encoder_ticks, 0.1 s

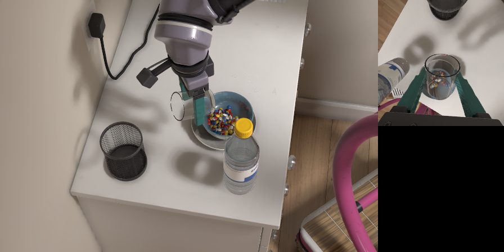R joints -72 51 -10 80 -6 60 143, 504 522 971, -1 -1 -100, 98 -19 0, 53. Camera -31 846 1933, 45 -26 -86, -56 -83 -4
1233,2629,1929,2956,1985,2725,3676,53

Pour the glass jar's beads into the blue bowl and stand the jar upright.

1267,2607,1964,3010,2065,2564,3678,43
